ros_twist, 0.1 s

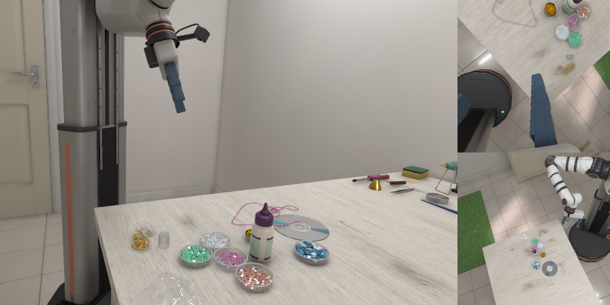R 313 -254 249, 41 -14 -90, 36 -88 30, 96. Camera 583 -837 268, -24 95 -21, 96 26 8

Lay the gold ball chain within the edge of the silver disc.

twist: {linear: {x: 0.081, y: -0.072, z: -0.127}, angular: {x: 0.13, y: -0.06, z: -0.17}}
gripper: {position: 0.090}
